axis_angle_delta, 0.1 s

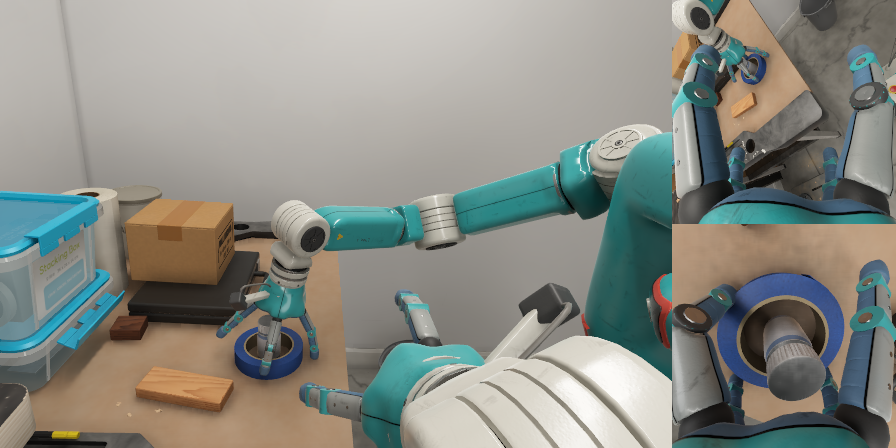R 558 -290 26, 21 -1 -98, -2 -100 0, 103, tips 0 -58 124, 81 0 120, 0 58 124, -75 0 122. L 418 60 240, -1 -81 -59, -100 1 0, 126, tips 0 73 123, 73 0 123, 0 -73 123, -73 0 123. Camera 493 325 480, -5 -93 -36, -100 3 6

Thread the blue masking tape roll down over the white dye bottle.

right position: 0.0 0.0 -0.1; rotation: -0.06 1.00 -0.05 0.1; gripper: 10.4; thumb: 0.0 -0.1 0.0; index: 0.0 0.0 0.0; middle: 0.0 0.1 0.0; ring: 0.0 0.0 0.0
left position: 0.0 0.0 0.0
